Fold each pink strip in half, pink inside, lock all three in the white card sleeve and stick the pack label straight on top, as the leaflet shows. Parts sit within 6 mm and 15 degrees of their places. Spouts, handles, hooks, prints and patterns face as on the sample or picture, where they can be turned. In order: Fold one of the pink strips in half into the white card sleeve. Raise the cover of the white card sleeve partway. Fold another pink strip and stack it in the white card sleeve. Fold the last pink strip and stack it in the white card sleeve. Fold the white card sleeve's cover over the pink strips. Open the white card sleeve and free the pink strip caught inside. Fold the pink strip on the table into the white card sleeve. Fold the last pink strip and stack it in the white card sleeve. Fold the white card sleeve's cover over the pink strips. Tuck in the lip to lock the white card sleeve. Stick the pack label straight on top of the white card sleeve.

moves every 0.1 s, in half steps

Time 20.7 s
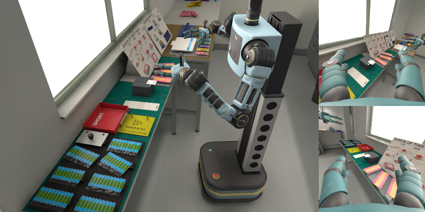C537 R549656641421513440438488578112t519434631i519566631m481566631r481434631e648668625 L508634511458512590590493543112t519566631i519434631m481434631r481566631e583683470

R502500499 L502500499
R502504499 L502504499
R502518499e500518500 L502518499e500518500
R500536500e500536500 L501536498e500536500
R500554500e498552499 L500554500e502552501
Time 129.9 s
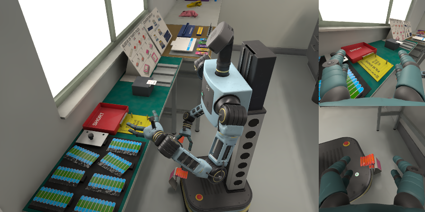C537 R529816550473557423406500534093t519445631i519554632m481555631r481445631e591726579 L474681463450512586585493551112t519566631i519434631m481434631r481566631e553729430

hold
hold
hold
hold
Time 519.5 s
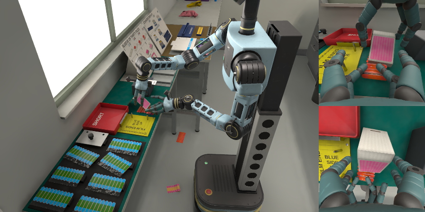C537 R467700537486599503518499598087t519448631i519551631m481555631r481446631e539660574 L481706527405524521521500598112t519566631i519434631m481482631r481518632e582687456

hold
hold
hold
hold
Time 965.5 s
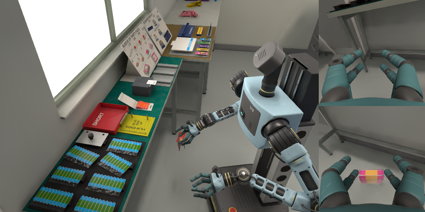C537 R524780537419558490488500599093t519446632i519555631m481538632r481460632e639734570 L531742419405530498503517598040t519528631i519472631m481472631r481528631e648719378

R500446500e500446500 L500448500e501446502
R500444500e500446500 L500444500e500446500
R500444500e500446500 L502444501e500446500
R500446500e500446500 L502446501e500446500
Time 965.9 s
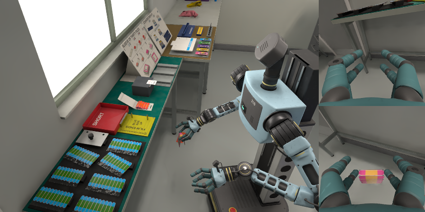C537 R524771537419558490488500599093t519446632i519555631m481538632r481460632e639724570 L531733418405530498503517598040t519528631i519472631m481472631r481528631e648710378

R502446501e500446500 L502446501e500446500
R502446501e500446500 L500446500e500448500
R502448501e500448500 L500448500e500448500
R500448500e500448500 L500448500e500448500
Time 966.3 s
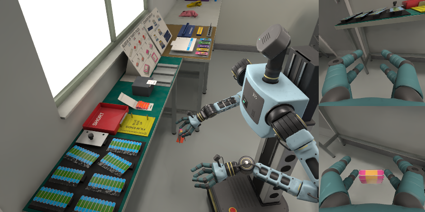C537 R525762537419558490488500599093t519446631i519555631m481538632r481460632e639715570 L531724418405530498503517598040t519528631i519472631m481472631r481528631e648701378

R500450500e501448498 L500450500e499448502
R500454500e499448498 L499452502e501450504
R500460500e499450496 L499460502e503454505
R500470500e499462498 L502468501e503462505
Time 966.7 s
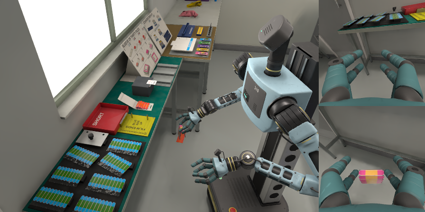C537 R525754537419558490488500599093t519446631i519555631m481538632r481460632e639707570 L531716418405530498503518598040t519528631i519472631m481472631r481528631e648693379

R500478500e501474498 L502478501e501474502
R500486500e500486500
Re500494500
hold
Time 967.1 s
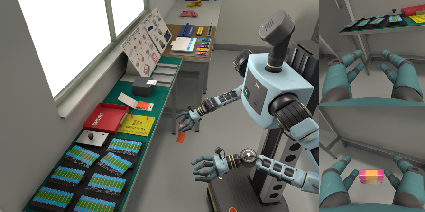C537 R525752537419558490488500599093t519446631i519555631m481538632r481460632e639703570 L531714418405530498503517598040t519528631i519472631m481472631r481528631e648690379

hold
L500496500
R501490502e500490500 L500488500e499490498
R501476502e500476500 L500476500e498476499
R502458501e500460500 L500458500e500460500
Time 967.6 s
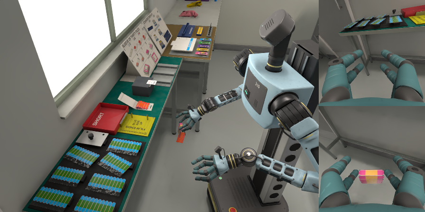C537 R525750537419558490488500599093t519446632i519555631m481538632r481460632e639702570 L531712418405530498503517598040t519528631i519472631m481472631r481528631e648688379

R500444500e499450502 L502444501e499448498
R500434500e501444504 L502434501e497442495
R500436500e499444502 L502436501e499442498
R500438500e499444502 L500438500e499444498
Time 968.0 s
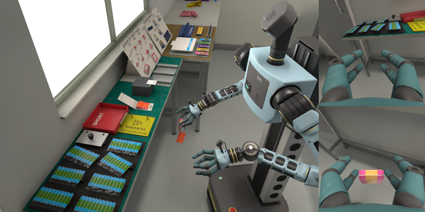C537 R524740537419558490488500599093t519446631i519555631m481538632r481460632e639693570 L531702418405530498503518598040t519528631i519472631m481472631r481528631e648679378

R500444500e500446500 L500444500e500446500
R500448500e500446500 L500446500e500448500
R502448501e500446500 L500448500e500448500
R502446501e500446500 L499446502e500448500
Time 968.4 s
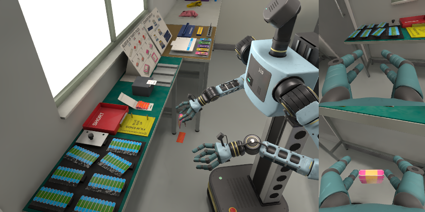C537 R524731537419558490488500599093t519446631i519555631m481538632r481460632e639684570 L531693418405530498503517598040t519528631i519472631m481472631r481528631e648670378

R502446501e500446500 L499446502e500446500
R500450500e501446498 L502450501e501448502
R500462500e499450496 L502460501e505452506
R500476500e499468496
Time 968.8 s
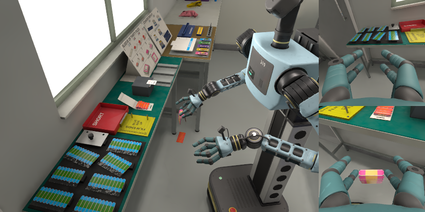C537 R525723537419558490488500599093t519446631i519555631m481538632r481460632e639675570 L531685418405530498503517598040t519528631i519472631m481472631r481528631e648661379

Re499484498
hold
hold
R495484503501502504500
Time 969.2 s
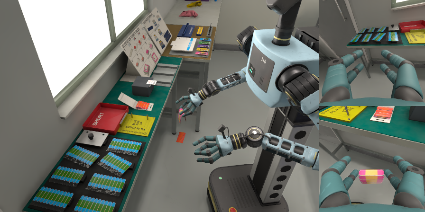C537 R525721537419558490488500599093t519446632i519555631m481538632r481460632e639673570 L531684419405530498503517598040t519528631i519472631m481472631r481528631e648660379

R491466503500504508500
R482438505500508515500
R475416507498510520500e510504482 L500498500
R470396510499512525500e507506477
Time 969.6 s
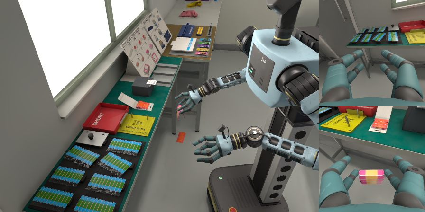C537 R522715538416553492490500600093t519446631i519555631m481538632r481460632e640674567 L531684419405530498503517598040t519528631i519472631m481472631r481528631e648660379

R465386510500512529500e504508474
R463382512500512529500
R459382511501514530500
R448390505505514531500
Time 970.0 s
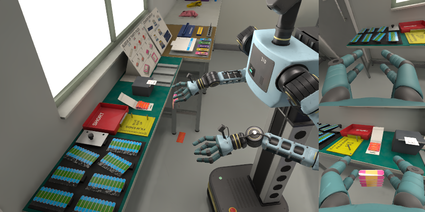C537 R516694540407538499498499600093t519446632i519555631m481538632r481460632e639676563 L531683418405530498503517598040t519528631i519472631m481472631r481528631e648660379

R434402499510514530500e447542446
R414426488517512528500e420548440
R397448481524512524500e401548432
R387466474528512523500e391540425
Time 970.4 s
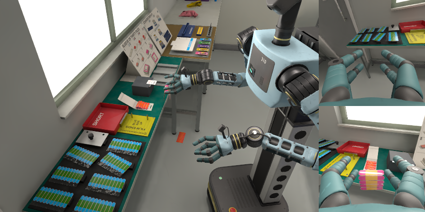C537 R502680539403522508507491599093t519446631i519555631m481538632r481460632e628683553 L531683418405530498503517598040t519528631i519472631m481472631r481528631e648660379

R383474471531512522500e388528422
R388478470532512520500e395518426
R399480474528510517500e405508434
R423486479521506513500
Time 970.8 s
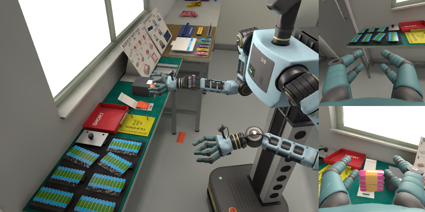C537 R483675535402508519516475595093t519446631i519555631m481538632r481460632e610687541 L531684418405530498503517598040t519528631i519472631m481472631r481528631e648660379

R446490484516504509500
R471494491
hold
hold
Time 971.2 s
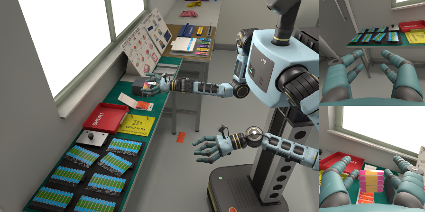C537 R476674533402503521519469593093t519446631i519555631m481538632r481460632e603687536 L531684418405530498503517598040t519528631i519472631m481472631r481528631e648660379

hold
hold
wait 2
R503500503
hold
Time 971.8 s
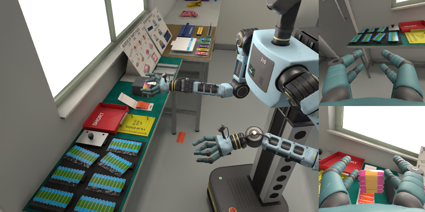C537 R476674533402503521519469593093t519446631i519555631m481538632r481460632e603687536 L531684418405530498503517598040t519528631i519472631m481472631r481528631e648660379

hold
hold
R501498502543498490500
R501498502587496483500
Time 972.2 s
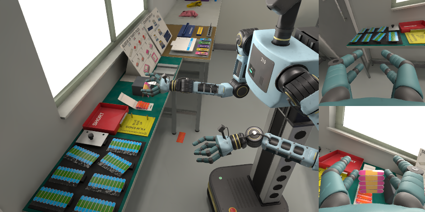C537 R476674533402503521517458589093t519446631i519555631m481538632r481460632e603687537 L531684418405530498503517598040t519528631i519472631m481472631r481528631e648660379

R501498502620496476500
R501498502632496473500e471494589
R503498503634496472500
R501498502634496472500
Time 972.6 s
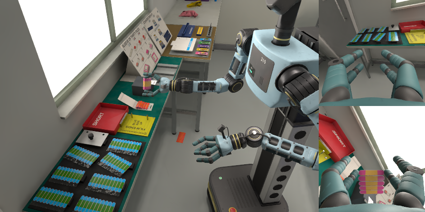C537 R476674533402503521505407536093t519446631i519555631m481538632r481460632e599686551 L531684418405530498503517598040t519528631i519472631m481472631r481528631e648660379

R502500501634496472500
R502498501627496474500e466478569
R501492502592498493500
R501484504550500515500
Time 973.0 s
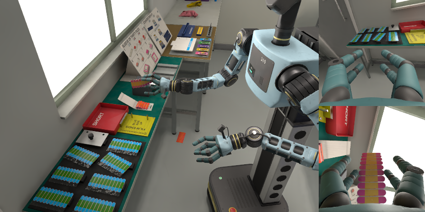C537 R476673533402499521494404471093t519446631i519555631m481538632r481460632e593683562 L531684418405530498503517598040t519528631i519472631m481472631r481528631e648660379

R499480502515500532500
R500478500500498542500
R501476498489496543500
R501476498483492541500
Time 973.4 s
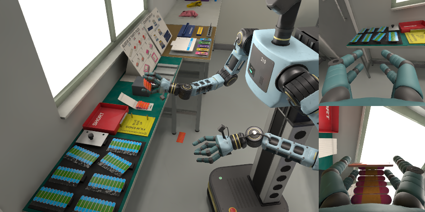C537 R475669533405478520516406471093t519446631i519555631m481538632r481460632e593683562 L531684418405530498503517598040t519528631i519472631m481472631r481528631e648660379

R501476498479492533500
R502480499472490529500
R502486501446482525500
R502492501417470525500
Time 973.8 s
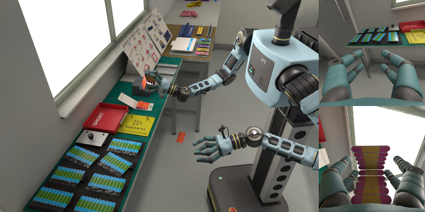C537 R475666533408466519533406493093t519446631i519555631m481538632r481460632e591682563 L531684418405530498503517598040t519528631i519472631m481472631r481528631e648660379

R502496501396462525500
R501500502391460521500
R503508503409472510500
R502516507432486498500
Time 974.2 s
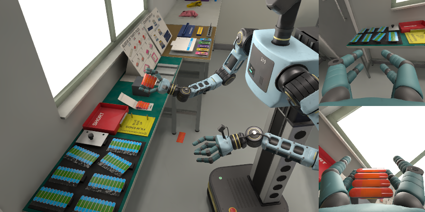C537 R475666533408467520539420546093t519446631i519555631m481538632r481460632e590682563 L531684418405530498503517598040t519528631i519472631m481472631r481528631e648660379

R502522507448498486500
R501526509455502482500
R501528509456502478500
R501530511456502478500
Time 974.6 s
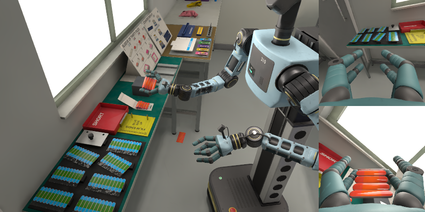C537 R475672534405484527531436570093t519446631i519555631m481538632r481460632e593684559 L531684418405530498503517598040t519528631i519472631m481472631r481528631e648660379

R500530513456502478500
R499530510456502478500
R498532512456502478500
R500530513456504478500e500504485
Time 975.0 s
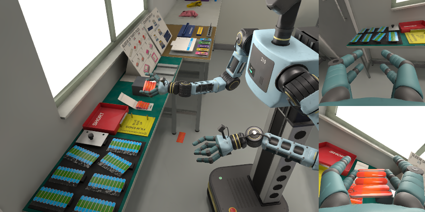C537 R475677536405503530525452584093t519446631i519555631m481538632r481460632e595685554 L531684418405530498503517598040t519528631i519472631m481472631r481528631e648660379

R500532513456504478500
R500532515456502478500
R498532512456502478500
R498532514456502478500
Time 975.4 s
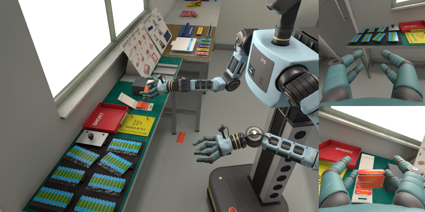C537 R474683538406520529522469593093t519446631i519555631m481538632r481460632e595686553 L531684418405530498503517598040t519528631i519472631m481472631r481528631e648660379

R498532514454502478500
R500534515456502478500
R500532515460502480500
R500528513466502481500e489496507
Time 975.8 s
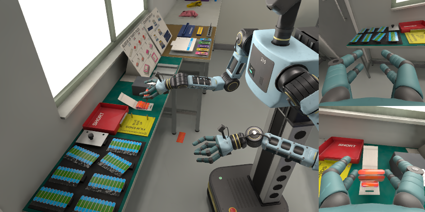C537 R474689540410538522520491597093t519446631i519555631m481538632r481460632e594686552 L531684418405530498503517598040t519528631i519472631m481472631r481528631e648660379

R500518508476502489500
hold
hold
R502498501
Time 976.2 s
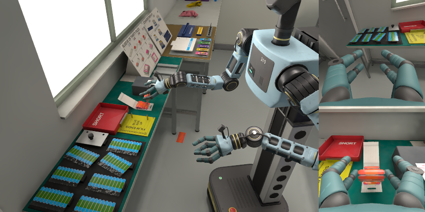C537 R474691541413545519521500598093t519446631i519555631m481538632r481460632e593685553 L531684418405530498503517598040t519528631i519472631m481472631r481528631e648660379

hold
hold
hold
R491510503499500496500
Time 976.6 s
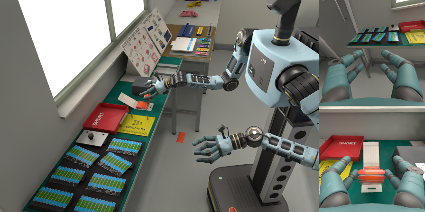C537 R474691541413545519521500598093t519446631i519555631m481538632r481460632e593685553 L531684418405530498503517598040t519528631i519472631m481472631r481528631e648660379

R480524504498500493500
R469534507499500491500
R462540509497498489500
R457540510497498489500
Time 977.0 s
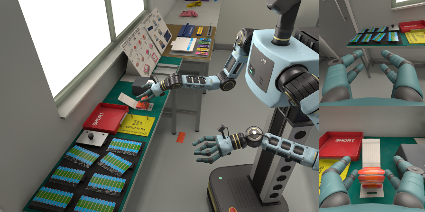C537 R468697542415550518521500598093t519446631i519555631m481538632r481460632e588684552 L531684418405530498503517598040t519528631i519472631m481472631r481528631e648660379

R457542512498498487500
R462542509497500489500
R469542507497500489500
R477536506
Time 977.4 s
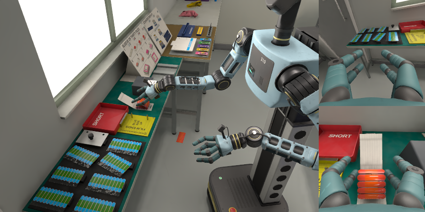C537 R462704543418555517520500598093t519446631i519555631m481538632r481460632e581682551 L531684418405530498503517598040t519528631i519472631m481472631r481528631e648660379

R488530505
R495524503499500498500e491496503
R498520501
R500514500
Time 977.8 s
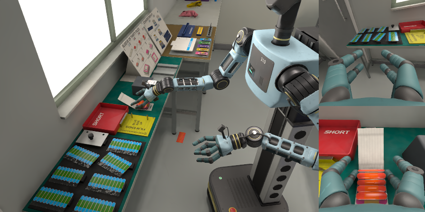C537 R460709544420557517520500598093t519446631i519555631m481538632r481460632e579681551 L531684418405530498503517598040t519528631i519472631m481472631r481528631e648660379

hold
hold
hold
hold
